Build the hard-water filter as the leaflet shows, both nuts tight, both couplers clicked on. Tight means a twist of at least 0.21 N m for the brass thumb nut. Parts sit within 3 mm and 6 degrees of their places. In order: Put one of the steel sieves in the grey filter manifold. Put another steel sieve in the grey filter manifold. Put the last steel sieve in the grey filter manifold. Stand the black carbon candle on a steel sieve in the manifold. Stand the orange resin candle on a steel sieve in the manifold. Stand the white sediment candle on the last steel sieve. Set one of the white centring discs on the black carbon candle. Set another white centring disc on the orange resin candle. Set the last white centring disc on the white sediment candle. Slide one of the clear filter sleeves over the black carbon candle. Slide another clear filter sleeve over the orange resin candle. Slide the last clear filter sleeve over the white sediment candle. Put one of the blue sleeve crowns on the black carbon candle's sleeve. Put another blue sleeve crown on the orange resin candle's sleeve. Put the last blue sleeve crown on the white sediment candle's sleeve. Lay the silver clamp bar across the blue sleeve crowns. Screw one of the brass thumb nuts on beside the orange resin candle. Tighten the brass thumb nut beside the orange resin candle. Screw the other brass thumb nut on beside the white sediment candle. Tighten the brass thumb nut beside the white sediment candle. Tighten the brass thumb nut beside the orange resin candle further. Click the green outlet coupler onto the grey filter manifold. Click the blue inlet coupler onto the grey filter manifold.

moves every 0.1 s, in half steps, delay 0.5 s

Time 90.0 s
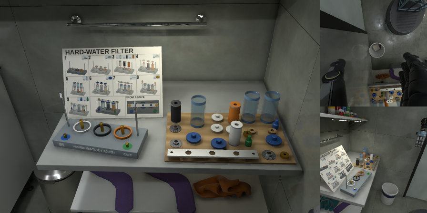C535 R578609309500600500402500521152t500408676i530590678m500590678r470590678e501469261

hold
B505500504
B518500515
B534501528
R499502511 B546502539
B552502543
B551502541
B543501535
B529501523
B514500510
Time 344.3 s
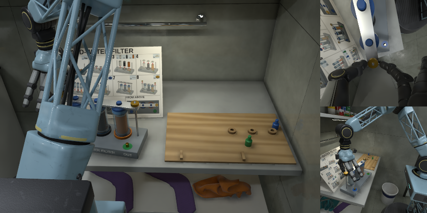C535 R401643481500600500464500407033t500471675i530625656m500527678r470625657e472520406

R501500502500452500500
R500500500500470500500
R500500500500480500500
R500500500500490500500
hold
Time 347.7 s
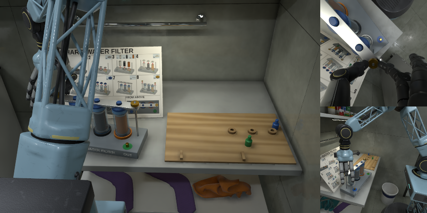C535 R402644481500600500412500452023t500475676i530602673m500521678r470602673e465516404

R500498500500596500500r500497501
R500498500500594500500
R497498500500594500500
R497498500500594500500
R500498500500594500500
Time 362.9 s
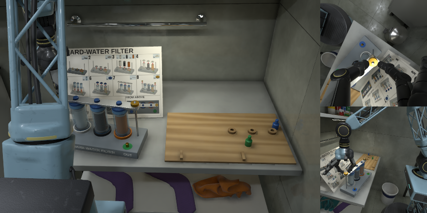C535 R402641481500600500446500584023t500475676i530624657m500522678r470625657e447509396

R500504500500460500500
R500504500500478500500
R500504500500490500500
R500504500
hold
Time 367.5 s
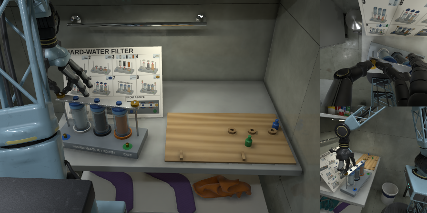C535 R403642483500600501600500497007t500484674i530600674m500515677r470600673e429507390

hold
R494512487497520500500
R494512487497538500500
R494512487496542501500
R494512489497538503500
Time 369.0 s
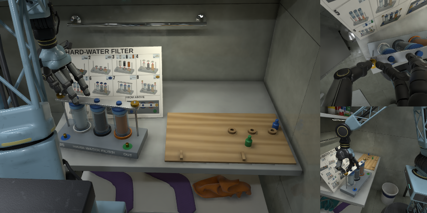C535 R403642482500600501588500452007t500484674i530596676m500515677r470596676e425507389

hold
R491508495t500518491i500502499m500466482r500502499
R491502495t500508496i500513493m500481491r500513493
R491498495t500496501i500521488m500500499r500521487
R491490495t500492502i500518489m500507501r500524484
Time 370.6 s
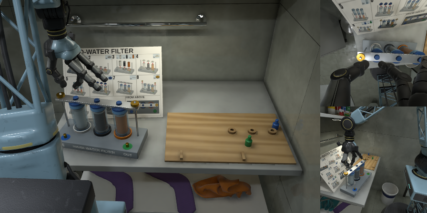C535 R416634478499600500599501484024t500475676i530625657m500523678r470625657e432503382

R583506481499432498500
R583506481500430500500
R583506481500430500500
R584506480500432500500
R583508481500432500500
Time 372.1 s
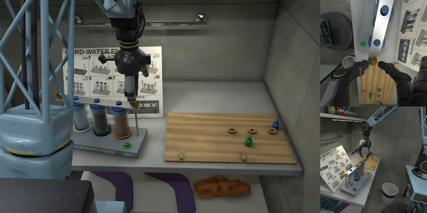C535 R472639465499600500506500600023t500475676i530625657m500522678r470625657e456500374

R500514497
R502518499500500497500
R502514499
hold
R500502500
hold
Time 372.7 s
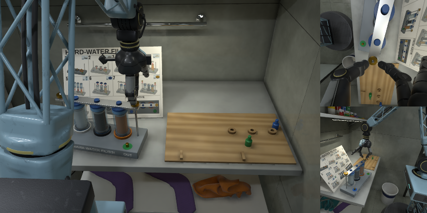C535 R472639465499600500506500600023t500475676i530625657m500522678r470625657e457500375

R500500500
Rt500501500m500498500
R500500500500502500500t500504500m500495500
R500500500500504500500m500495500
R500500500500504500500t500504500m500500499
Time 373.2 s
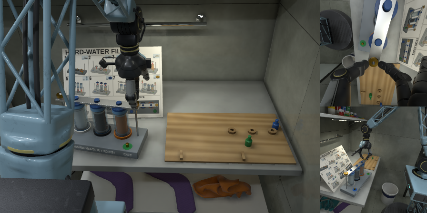C535 R473642465501600500506500600023t500475676i530625657m500522678r470625657e457501376

R499500498500504500500t500504499i500499501m500492497
R500502500500506500500i500497503m500491497r500498502
R500502500500514500500i500496503r500497503
R502504499500540500500t500503499m500492498
R503508497500566500500t500504499i500498502m500492498r500497503
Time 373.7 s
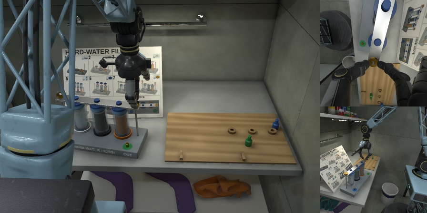C535 R473642465501600500508500600019t500478676i530625657m500520679r470625657e457501376

R503510497500580500500t500504498i500495504m500491497r500497502
R502510496498582501500t500504498i500494505m500491497r500497502
R500510497498582501500t500504499i500498502m500490497r500499501
R501510494497584500500t500504499m500489496r500502499
R501510494499584498500i500504496m500488496e492502506
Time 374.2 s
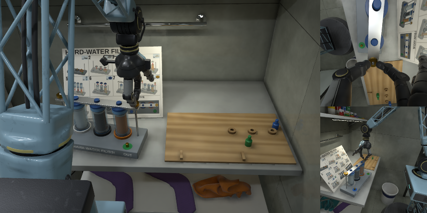C535 R473642465501600500528500596012t500481675i530620660m500516677r470622659e456501376

R499510496499584498500t500505499i500502498m500487496r500501499
R499510496500584500500t500505498i500501499m500486495r500499500
R499510496498584501500t500506498m500485494r500498502
R497510497498584501500t500507498i500503498m500484494r500495503
R497510497498584501500t500508497m500483493r500494504
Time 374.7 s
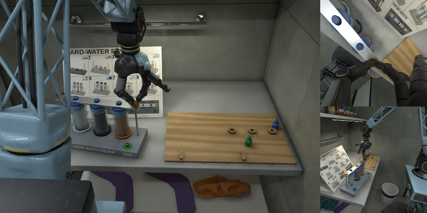C535 R473642465500600500585500552008t500484674i530616665m500515676r470617664e452501377

R497510497500584500500
R497512497500582500500t500509497i500501499m500481492r500495503
R496512498498572501500t500510496i500499500m500480491
R497512500498560501500t500511495m500479490r500496503
R497514500497552500500t500512495i500501499m500478490r500497502
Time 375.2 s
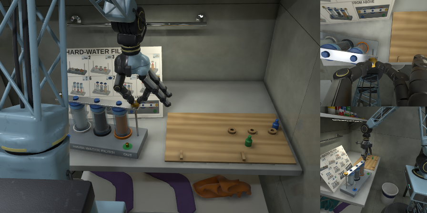C535 R473642465500600500598500481007t500484674i530614666m500514676r470614666e450501378

R496514498499548498500i500503498m500477489r500497502
R494514499500542500500t500513494m500476488r500497501
R494514499500538500500t500513494i500503498m500475488r500497501
R496514501498534501500t500514494m500474487r500498501
R496514501498530501500
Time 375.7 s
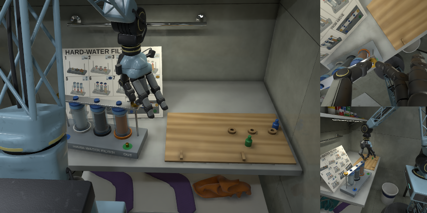C535 R474642464499600500569500427007t500483674i530610669m500514676r470607670e446501379

R496514501498524501500t500515493i500499501m500472486r500498501
R496514501500520500500t500516493m500471485
R496514501500514500500t500517492m500470484r500497502
R496514501500512500500
Rt500518492i500499501m500468483r500497502
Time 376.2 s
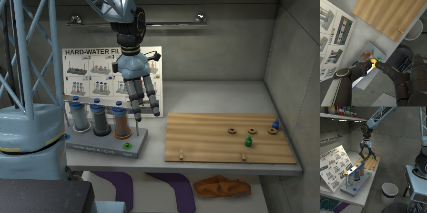C535 R473642464500600500541500409007t500484674i530612667m500514676r470603672e444501379

R497514503498506501500
Rt500520491i500498501m500466482r500497501
Rt500520490i500498501m500465480r500497501
hold
hold
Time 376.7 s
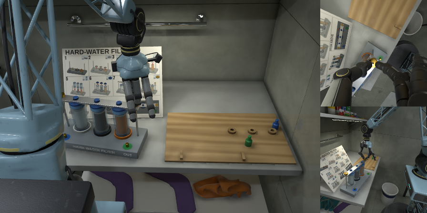C535 R473642464500600500529500404007t500484674i530611668m500514676r470600674e443501379

R496510501t500518492m500468483r500502499
R496504501t500506497i500514490m500485493r500513493
R496500501t500492501i500513491m500506500r500522486
R496492501t500486502i500519485m500513502r500520487
R498474501t500484503i500513489m500516502r500514490
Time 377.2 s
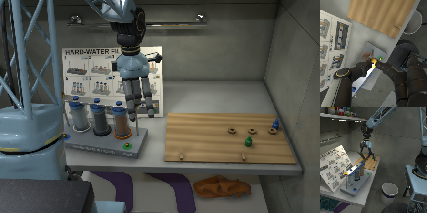C535 R473642464500600500528500404007t500484674i530604673m500514676r470596675e443501379

R507460499501498502500t500490502m500511502r500508494
R537470498500476503500t500496501i500508493m500504501r500506495
R570492494498454504500i500508493
R591516495497440505500i500505496m500499500
R593528494497436505500
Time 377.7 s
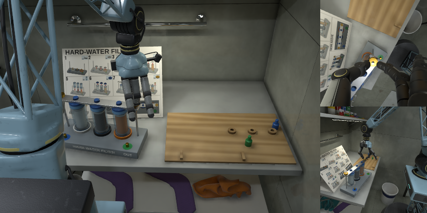C535 R472641464500600499528499404022t500476675i530617664m500521677r470617663e443501379

R593536494498436504500
R597538495497434503500
R602540492497430503500
R606540494494428502500
R607540492494426502500
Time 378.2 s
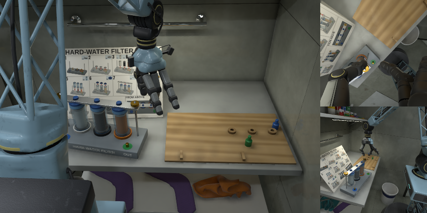C535 R487638463497600498558500418035t500470676i530625657m500528678r470624657e448501379

R609542494494424499500e572532534
R609542491494424499500e571532527
R610542493496424498500
R609542494496424498500
R607540492495424497500
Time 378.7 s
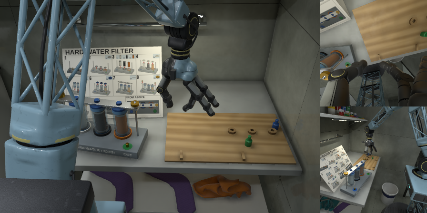C535 R513648461497600491595500468035t500470676i530624657m500528678r470624657e462508391

R609540491495424494500
R607542492495424494500
R605540492498426494500
R599538491498430494500
R585532493499440493500
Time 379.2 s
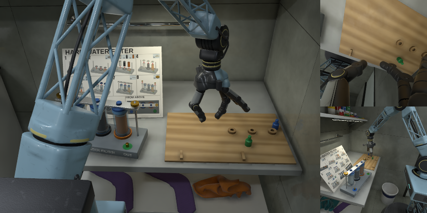C535 R542659460504599487593501536035t500470676i530624657m500528678r470624657e481517398

R560522495501456494500
R536512499502472496500
R516504500500488497500
R504502502
hold
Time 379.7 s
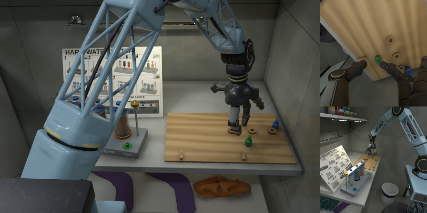C535 R569669457516598489552501586035t500470676i530624657m500528678r470624657e497526400

R500498500502500499500
hold
hold
R500500500
hold
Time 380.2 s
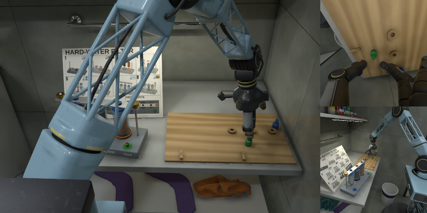C535 R576672457519598492536500593035t500470676i530624657m500528678r470624657e503529399

R500506500
R498522501
R498540501
R497552500
R497550500
R500538500
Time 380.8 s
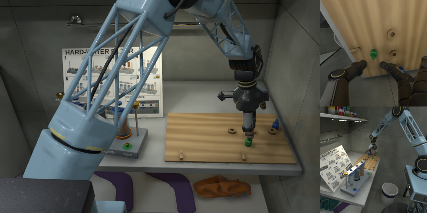C535 R576672457520598493536500593035t500470676i530624657m500528678r470624657e503528398

R500524500
R500510500
hold
hold
hold
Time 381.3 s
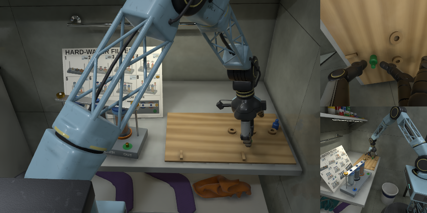C535 R575683457519598493536500593035t500470676i530624657m500528678r470624657e505533402

Rt500503500m500497500
Rt500505500m500494500
Rt500505500
Rt500505500m500494500
Rt500505500m500494500
Rt500505500m500494500
Rt500507498i500499501m500489496r500498502
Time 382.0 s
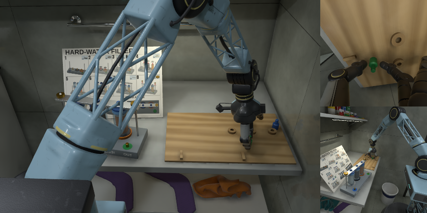C535 R576685457520598493536500593034t500470676i530624657m500527678r470624657e506535404

Rt500516494i500495504m500476489r500495504
Rt500524489i500493506m500464480r500493506
Rt500524489i500493506r500492506
R500492500t500525489i500492506m500463481r500492506
R500472500i500492506r500492506
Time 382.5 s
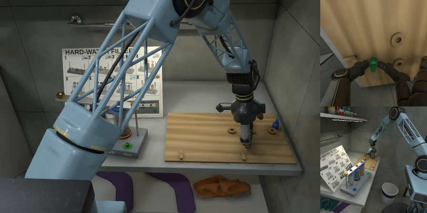C535 R576685457520598493536500593021t500476677i530624657m500521679r470624657e506535404

R486448499500492500500i500492506r500492505
R455432495500472500500i500492505r500492505
R421428492500454500500r500492505
R401432493500442500500i500497502r500492505e453426430
R393438492498436501500i500495502r500492504
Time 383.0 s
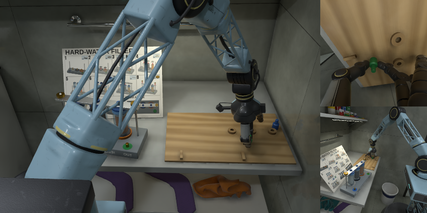C535 R576684457520598493536500593018t500478676i530615665m500519678r470614665e506535403

R392442491498434501500r500492504
R389442490498432501500
R387442492498432501500i500495502r500496502
R390442492498434501500i500494503
R390442492500434503500
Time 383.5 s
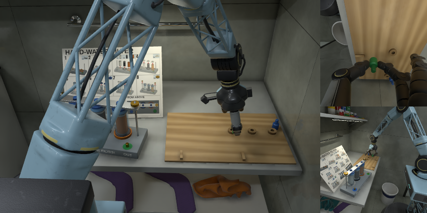C535 R559667456522598500502499600018t500478676i530606671m500519678r470602673e497520392

R390442492500434503500
R392444491498434501500
R388448493498432501500
R384454494498430504500
R383468493498428504500
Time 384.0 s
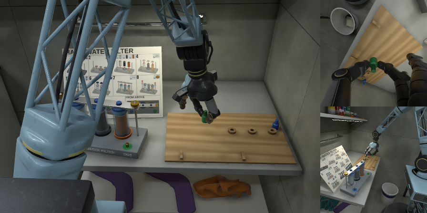C535 R530652454519597512444501583018t500478676i530597675m500519678r470595676e483505373

R383494493500428503500
R381518494500428503500
R381534494500428503500
R390548495500432503500
R411568495500444503500
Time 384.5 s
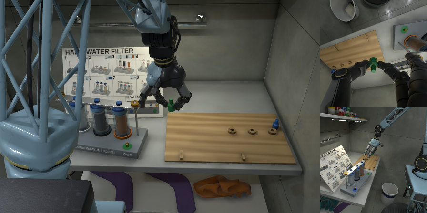C535 R501639452509598520407501536018t500478676i530595676m500519678r470595676e468497356

R438584499500462503500
R464592501500478503500
R482588500500490503500
R492574499500496503500
R496558498
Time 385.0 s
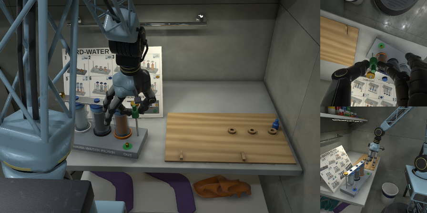C535 R471646450496598521403502474018t500478676i530595676m500519678r470595676e464496354

R496540498500498500500
R497524500
R500510500
hold
hold
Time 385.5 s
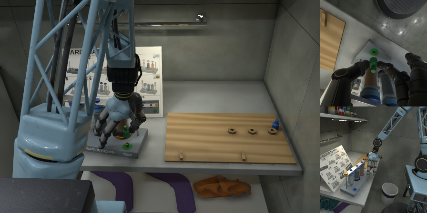C535 R464667449491598519408500460018t500478676i530595676m500519678r470595676e478503371

hold
hold
R500506503
R501514504
R500518503
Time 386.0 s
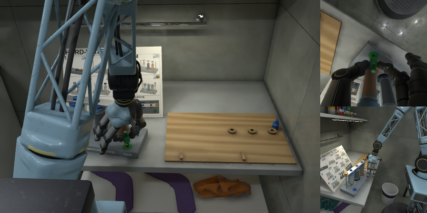C535 R464672449491598519409500459018t500478676i530595676m500519678r470595676e479505376

R500516500
R499518498
R500522500
R501522502
R500520500
R500518500
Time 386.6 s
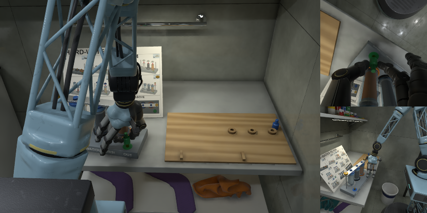C535 R464674450491598519409500459018t500478676i530595676m500519678r470595676e480507379

R498520501
R498518501
hold
hold
R498508501
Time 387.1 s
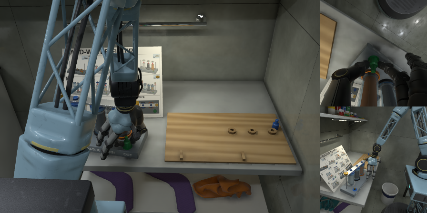C535 R464678450491598519409500459018t500478675i530595676m500519678r470595676e480508383

R498502501
R498498501
R498494501
R500494503
hold
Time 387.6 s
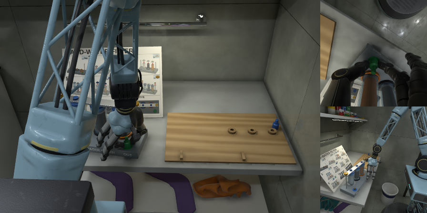C535 R464679450491598519409500459017t500478675i530595676m500519677r470595676e480509384

hold
R498496501t500513495m500480492
R498498501t500499500m500499500
Rm500501500
hold
Rt500500499
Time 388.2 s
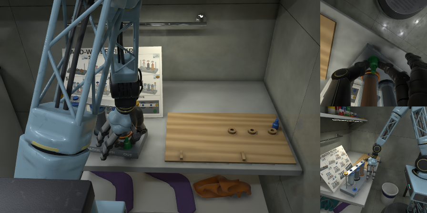C535 R464679450491598519409500459018t500478675i530595676m500519678r470595676e480509384

R500496503m500501500
R500478500t500496500i500502499m500505500r500502499
R500454500t500494500i500515492m500507499r500515492
R502426499i500519489r500520489e489468429
R500408500t500497500i500519488m500503500r500520488e474462415
R500402500i500516489r500515489e465464413
R503404500500502503500i500511491r500510492e460468419
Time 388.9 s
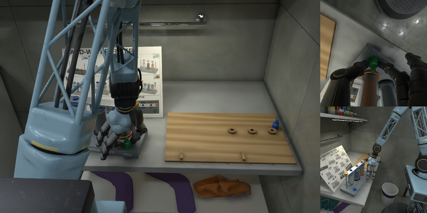C535 R464679450491598519409500459023t500475675i530595676m500521678r470595676e480509383

R522408505500508503500t500501500i500507494r500507494
R547416510498516501500
R579446518498528501500i500502498
R607480523498538501500r500501499
R622498526500542500500
